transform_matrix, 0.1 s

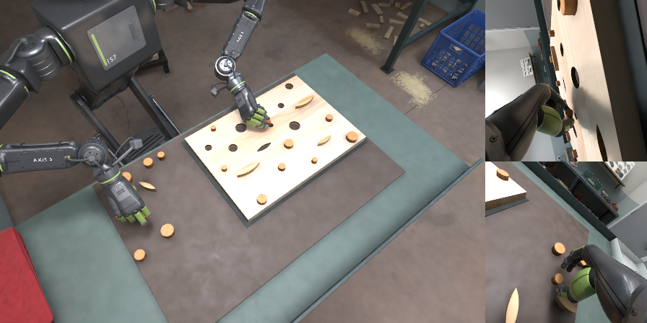R 468 -286 58, 4 0 -100, 98 -17 4, 33, tips 15 23 124, 24 70 125, 6 71 126, -10 40 66, -21 39 60. L 522 207 59, 66 48 -58, -59 81 0, 3, tips 15 -34 124, 16 -60 125, 6 -44 71, -10 -40 63, -21 -39 56. Base. Camera 921 -352 937, -34 38 -86, 74 67 0
right matrix: 0.174 0.984 0.036 0.468 0.985 -0.174 -0.001 -0.286 0.005 0.036 -0.999 0.058; gripper: 0.033; thumb: 0.015 0.023 0.124; index: 0.024 0.070 0.125; middle: 0.006 0.071 0.126; ring: -0.010 0.040 0.066; little: -0.021 0.039 0.060
left matrix: -0.465 -0.593 0.657 0.522 -0.341 0.805 0.485 0.207 -0.817 0.001 -0.577 0.059; gripper: 0.003; thumb: 0.015 -0.034 0.124; index: 0.016 -0.060 0.125; middle: 0.006 -0.044 0.071; ring: -0.010 -0.040 0.063; little: -0.021 -0.039 0.056
base: 0.000 0.000 0.000

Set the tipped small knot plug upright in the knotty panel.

right thumb: 0.015 0.024 0.125; index: 0.024 0.070 0.126
left matrix: -0.466 -0.593 0.656 0.521 -0.342 0.805 0.485 0.206 -0.816 0.002 -0.578 0.073; gripper: 0.000; thumb: 0.017 -0.051 0.118; index: 0.019 -0.042 0.118; middle: 0.006 -0.044 0.068; ring: -0.010 -0.040 0.061; little: -0.021 -0.039 0.054
